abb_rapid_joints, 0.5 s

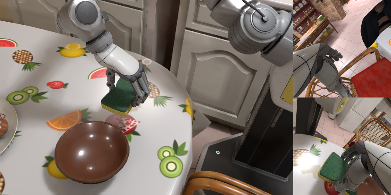R joints 60 128 -89 111 -32 73 67, 302 -494 98, 0 0 -100, 1 100 0, 60, tips 12 10 134, 25 86 135, 6 86 135, -11 84 132. L joints 113 37 -66 73 -101 93 -120, 641 -42 329, 0 0 -100, -100 0 0, 104, tips 9 10 133, 25 -112 135, 6 -113 135, -11 -113 131. Torso joints 511. Camera 803 -258 633, -67 -24 -70, -39 92 6
T_ROB_R: MoveAbsJ [60.2,128.0,-88.8,111.1,-31.7,72.8,66.7], vmax, fine, tool0;
T_ROB_R: g_MoveTo 59.8;
T_ROB_R: Set_thumb [11.9,10.0,134.2];
T_ROB_R: Set_index [25.0,86.1,135.0];
T_ROB_R: Set_middle [6.3,85.9,135.1];
T_ROB_R: Set_ring [-11.3,83.6,132.0];
T_ROB_L: MoveAbsJ [112.9,36.5,-66.2,72.9,-100.8,92.6,-119.7], vmax, fine, tool0;
T_ROB_L: g_MoveTo 103.7;
T_ROB_L: Set_thumb [8.8,9.9,133.1];
T_ROB_L: Set_index [24.9,-112.5,134.8];
T_ROB_L: Set_middle [6.5,-112.6,135.3];
T_ROB_L: Set_ring [-11.4,-113.2,131.3];
Set_torso [511.5];

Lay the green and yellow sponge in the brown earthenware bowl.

T_ROB_R: MoveAbsJ [60.4,114.2,-78.3,98.3,-33.1,77.7,76.5], vmax, fine, tool0;
T_ROB_R: g_MoveTo 44.9;
T_ROB_R: Set_thumb [11.8,15.4,134.1];
T_ROB_R: Set_index [24.9,84.2,134.9];
T_ROB_R: Set_middle [6.4,84.6,134.6];
T_ROB_R: Set_ring [-11.2,81.3,131.8];
